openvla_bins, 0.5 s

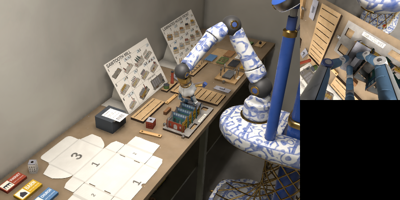R 217 0 2070, 25 54 80, -46 80 -40, 26, tips 0 -11 147, 24 13 146, -21 11 146. Base. Camera 1180, -1 -85 -53

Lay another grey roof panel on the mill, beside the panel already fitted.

129 127 128 128 128 128 89 128 115 128 134 132 128 123 131 128 128 128 128
